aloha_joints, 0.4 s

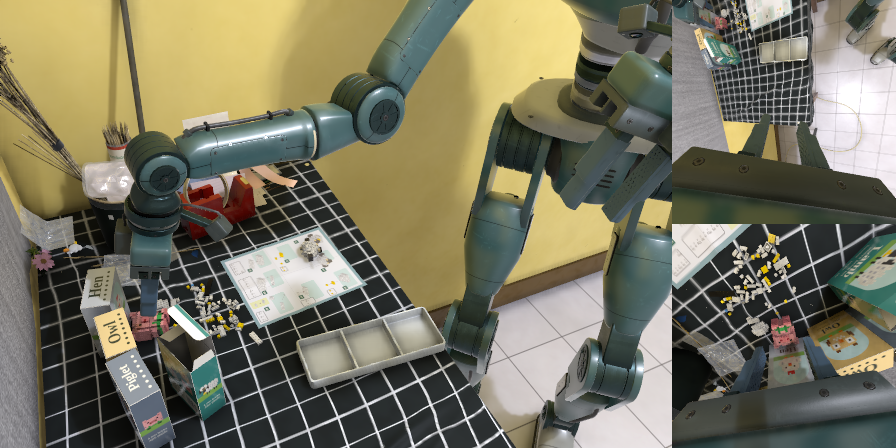R joints 37 18 34 56 -11 -83 20, 510 -551 79, 14 -17 -97, 84 54 3, 53. L joints 101 20 -94 97 -84 67 -77, 465 -40 351, 16 -34 -93, -40 84 -37, 38. Torso joints 459. Camera 936 -106 665, -72 -28 -64, -37 93 0
[1.764, 0.352, -1.646, 1.695, -1.470, 1.166, -1.345, 0.34, 0.654, 0.306, 0.592, 0.971, -0.193, -1.447, 0.348, 0.48, 0.459]

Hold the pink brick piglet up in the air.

[1.764, 0.351, -1.646, 1.694, -1.470, 1.167, -1.345, 0.34, 0.687, 0.329, 0.585, 0.859, -0.202, -1.391, 0.367, 0.48, 0.459]
